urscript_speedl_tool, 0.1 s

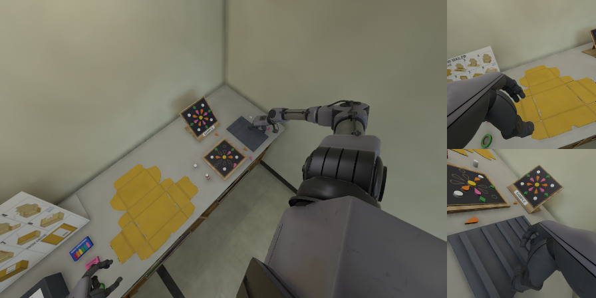R 217 839 529, 0 100 1, -94 0 35, 21, tips 16 21 108, 23 72 110, 5 44 74, -11 40 66, -27 37 59. L -383 647 -166, 23 94 26, 76 -1 -65, 50, tips 15 -14 124, 23 -79 125, 5 -79 125, -11 -41 66, -27 -38 59. Base. Head -60 65. Camera 1660, 0 90 43, 100 0 0

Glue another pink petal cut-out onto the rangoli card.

speedl(in_tool([-0.183, -0.159, 0.024, 0.03, 0.06, 0.31]), a=5) # right
rq_move(198) # right
set_thumb([0.000, 0.000, 0.000]) # right
set_index([0.000, 0.000, 0.000]) # right
set_middle([0.000, 0.000, 0.000]) # right
set_ring([0.000, 0.000, 0.000]) # right
set_little([0.000, 0.000, 0.000]) # right
speedl(in_tool([0.000, 0.000, 0.000, 0.00, 0.00, 0.00]), a=5) # left
rq_move(121) # left
set_thumb([0.000, 0.000, 0.000]) # left
set_index([0.000, 0.000, 0.000]) # left
set_middle([0.000, 0.000, 0.000]) # left
set_ring([0.000, 0.000, 0.000]) # left
set_little([0.000, 0.000, 0.000]) # left
set_base([0.000, 0.000, 0.00])
set_head([0.00, 0.00])
